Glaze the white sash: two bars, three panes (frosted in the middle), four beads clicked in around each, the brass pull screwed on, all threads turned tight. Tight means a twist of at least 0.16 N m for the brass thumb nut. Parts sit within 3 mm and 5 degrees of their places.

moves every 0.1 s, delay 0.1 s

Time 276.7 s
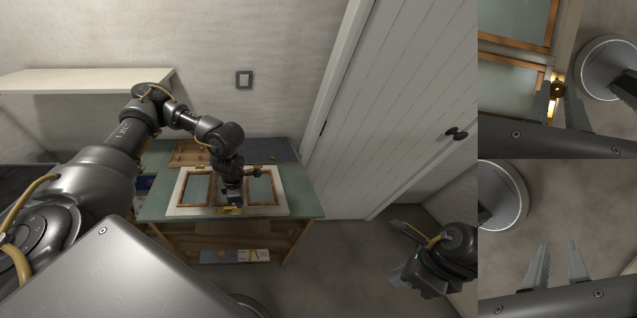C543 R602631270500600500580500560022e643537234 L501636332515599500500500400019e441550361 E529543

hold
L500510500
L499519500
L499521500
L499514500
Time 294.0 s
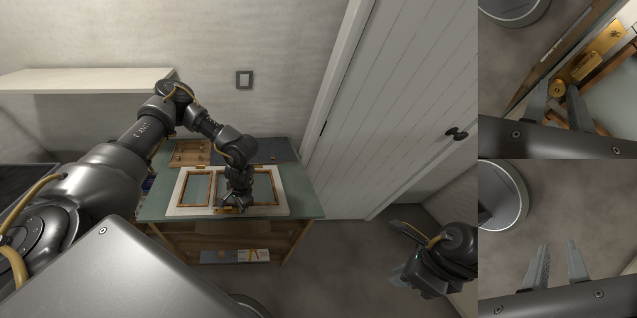C543 R602631270500600500580500560022e643537234 L501647332500600500432500573025e455549360 E529543

L500500500500435500500e502503499
L500500500500436501500
L500500499500435501500
L500500499500435500500
L500500500500435500500e499503500
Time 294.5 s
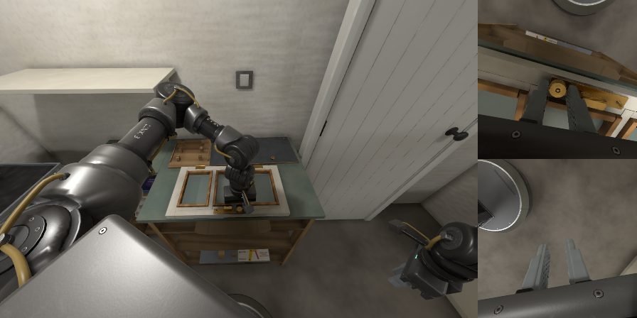C543 R602631270500600500580500560022e643537234 L501647332500600500404500471025e455551360 E529543

L499500500500436500500
L499500500500435500500
L500500500500435500500e498503500
L500500500500434500500
L500499500500435500500
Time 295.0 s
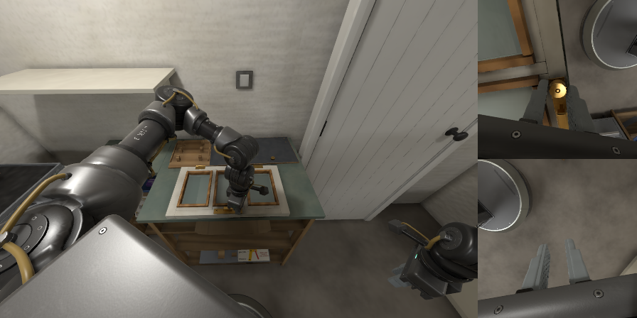C543 R602631270500600500580500560022e643537234 L501647332500600500483500401025e454552360 E529543

Re500501500 L500500499500435500500e499503500
L500500500500435500500
L500500500500448500500
L500500500500472500500
L500500499500492500500
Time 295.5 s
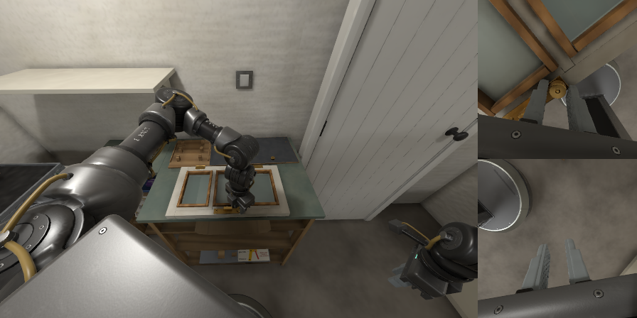C543 R602631270500600500580500560022e643537234 L501647332500600500566500425025e453554360 E529543

hold
hold
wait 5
L500501500500500500490
hold
hold
